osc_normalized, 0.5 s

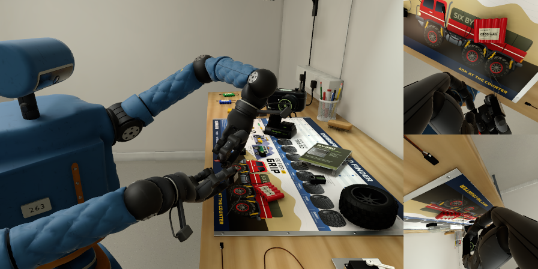R 536 288 1006, 34 90 27, -57 42 -70, 10, tips 12 29 123, 25 66 125, 6 45 63, -14 42 57. L 496 300 1020, 10 -90 -43, 48 -34 81, 0, tips 17 -35 107, 25 -54 108, 6 -45 63, -14 -43 56. Camera 907 -133 1333, -69 63 -37, 68 73 -3

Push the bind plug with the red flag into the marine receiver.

[0.003, 0.004, 0.007, 0.011, -0.060, 0.006, 1.00, 0.000, 0.000, 0.000, 0.000, 0.000, 0.000, 0.000, 0.000, 0.000, 0.000, 0.000, 0.000, 0.075, -0.137, -0.011, -0.062, 0.001, 0.017, 0.99, 0.000, 0.000, 0.000, 0.000, 0.000, 0.000, 0.000, 0.000, 0.000, 0.000, 0.000, 0.000]
